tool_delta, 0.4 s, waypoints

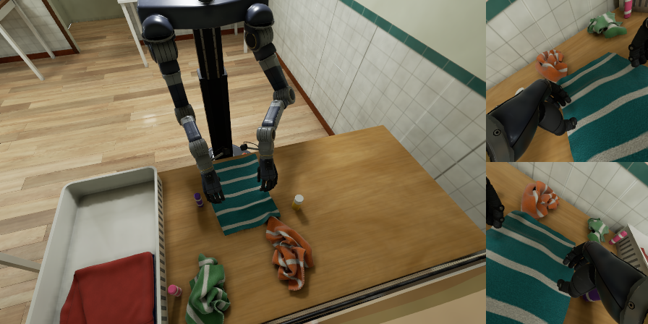R -108 867 462, 17 99 1, 26 -4 -97, 34, tips 15 22 124, 21 71 125, 4 71 125, -12 72 122, -27 73 110. L 72 866 511, -16 98 -8, -26 3 96, 34, tips 15 -22 124, 21 -71 126, 4 -71 125, -12 -71 122, -28 -73 109. Base. Camera 1733, -1 80 59, 100 1 0

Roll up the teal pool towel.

R500475502504501501500t500500500i501501501m500499500l500500500 L502525503496499499501t499501501m500499500r500499500l500500500 B500500500
